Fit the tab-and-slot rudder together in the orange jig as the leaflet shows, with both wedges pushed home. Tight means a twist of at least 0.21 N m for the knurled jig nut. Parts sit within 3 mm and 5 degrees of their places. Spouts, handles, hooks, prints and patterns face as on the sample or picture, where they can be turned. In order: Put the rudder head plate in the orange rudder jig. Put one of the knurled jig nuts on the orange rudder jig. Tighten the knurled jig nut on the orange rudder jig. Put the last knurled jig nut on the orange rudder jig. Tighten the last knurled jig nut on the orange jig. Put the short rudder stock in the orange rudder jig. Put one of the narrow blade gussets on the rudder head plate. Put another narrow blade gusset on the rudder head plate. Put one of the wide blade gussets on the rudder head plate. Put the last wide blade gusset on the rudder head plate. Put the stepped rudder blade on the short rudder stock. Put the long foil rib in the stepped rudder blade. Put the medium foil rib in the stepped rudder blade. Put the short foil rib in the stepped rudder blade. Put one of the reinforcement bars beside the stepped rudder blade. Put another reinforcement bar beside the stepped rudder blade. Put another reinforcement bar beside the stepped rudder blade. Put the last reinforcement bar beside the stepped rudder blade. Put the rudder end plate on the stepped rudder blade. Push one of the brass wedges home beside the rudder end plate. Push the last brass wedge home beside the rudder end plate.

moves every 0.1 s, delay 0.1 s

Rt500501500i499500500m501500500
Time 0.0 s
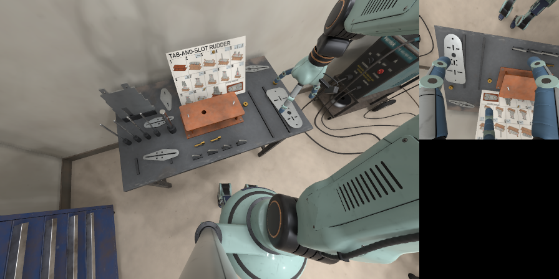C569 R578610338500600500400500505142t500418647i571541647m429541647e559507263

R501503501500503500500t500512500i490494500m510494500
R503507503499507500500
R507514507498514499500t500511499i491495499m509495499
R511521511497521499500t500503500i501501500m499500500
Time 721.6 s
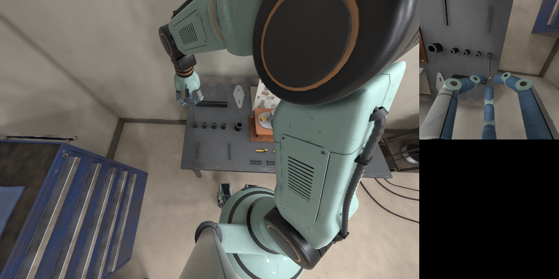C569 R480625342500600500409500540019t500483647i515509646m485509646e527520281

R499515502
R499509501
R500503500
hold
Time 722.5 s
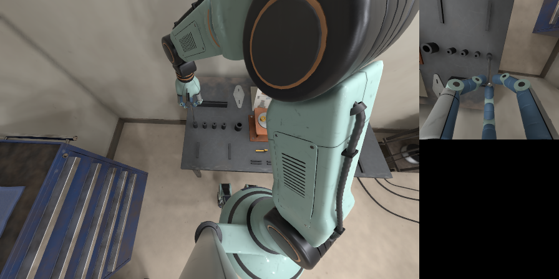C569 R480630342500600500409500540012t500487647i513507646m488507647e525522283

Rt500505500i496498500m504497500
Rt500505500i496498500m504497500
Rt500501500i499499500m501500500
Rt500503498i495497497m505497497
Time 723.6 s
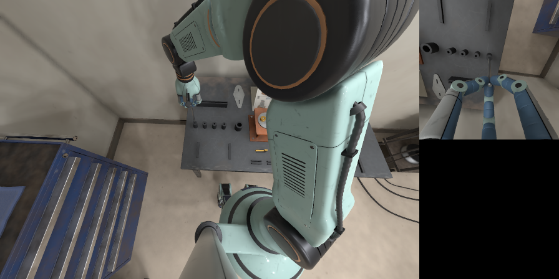C569 R480630342500600500409500540003t500491646i509505646m492504646e525522283

R500494500t500513493i484491490m516492490
R500488500t500518489i478487484m522488484
R500481499i477487483
R500476498500501500500
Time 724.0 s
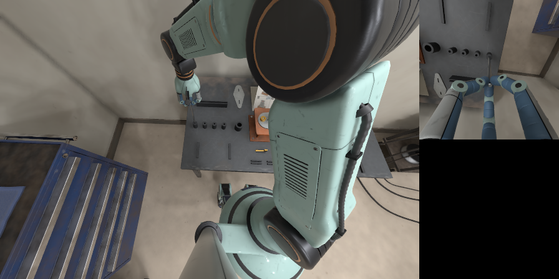C569 R480627342500600500409500541002t500492646i509505646m492504646e526522282

R501469495
R502465491500502500500m522489484
R505464486500504500500
R509465482500506500500
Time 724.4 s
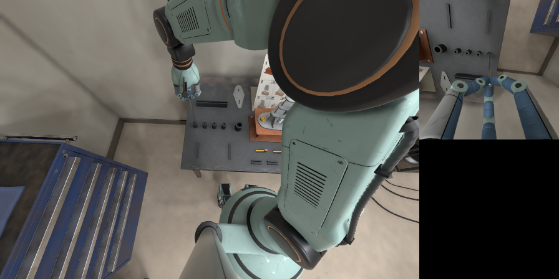C569 R481613340500600500410500543002t500493646i509505646m492504646e529517277

R516468479500508500500
R523472478499509500500
R532476479499511500500
R540479482499512500500
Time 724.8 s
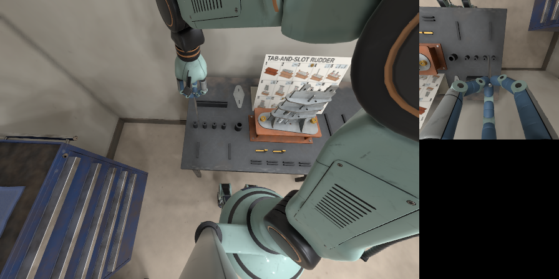C569 R489600331500600500416499554002t500493646i509505646m492504646e538510266

R547479487500513500500
R551479491500513500500
R554479494499512499500
R556478496499512499500
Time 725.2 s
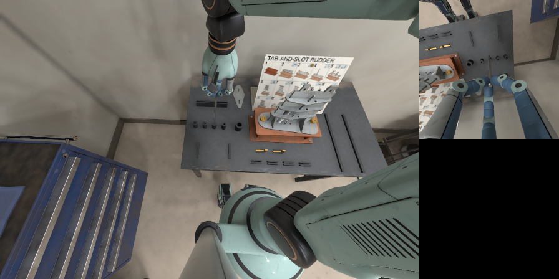C569 R510591325499600501428499569002t500493646i509505646m492504646e549504253

R556478497500513499500
R557477497500513499500
R556478496500512499500
R556478497500512499500
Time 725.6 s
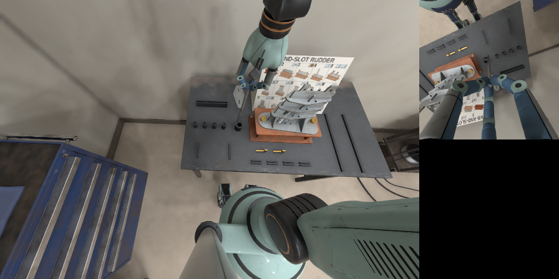C569 R534581324499600500442499581002t500493646i509505646m492504646e555502241

R557477497499513499500i477486483m523490484
R556478498499513499500
R557478498500513499500
R557477498500512499500
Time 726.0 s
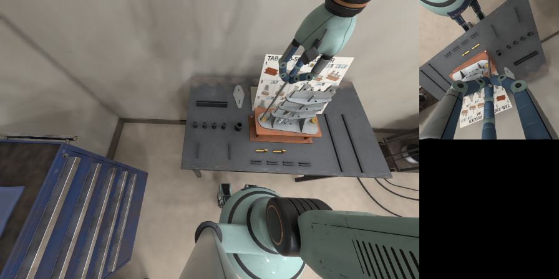C569 R559572322498600500459499591002t500493646i509505646m493504646e554502235

R556477498500512499500
R556478500500513499500
R555479503499513499500
R551481506499512499500
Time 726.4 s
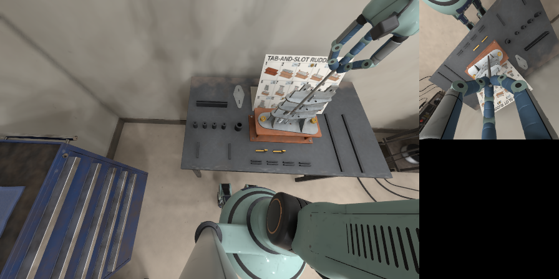C569 R583562321498600501477499597002t500493646i509505646m493504646e552502238

R545484511500512498500
R538487515500512499500
R529492518499510499500
R521496519500508499500
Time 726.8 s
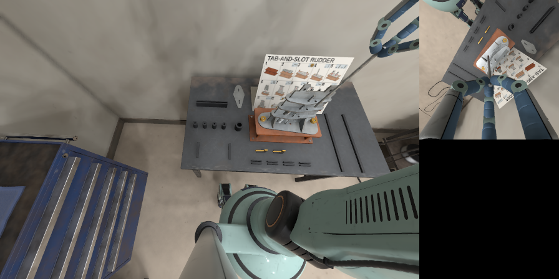C569 R601555326498600500495500600002t500493646i509505646m493504646e557504250

R513499518500506499500
R507502514500505500500
R503503510
R501503506
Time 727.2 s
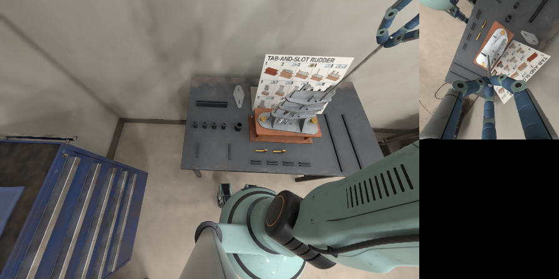C569 R606555333499600500503500600002t500493646i509505646m493504646e563506258

R500502503500501499500
R500501501
Rt501516490i476487482m522490484
hold
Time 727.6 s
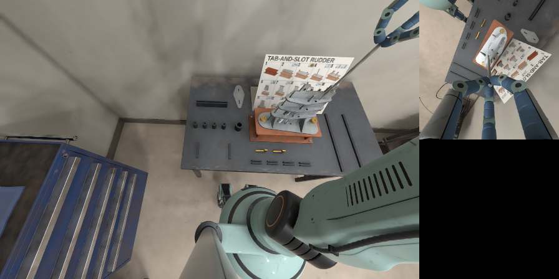C569 R606556334500600500504500600002t500493646i509505646m493504646e563507260

hold
R499501500
R499503501
R499505501
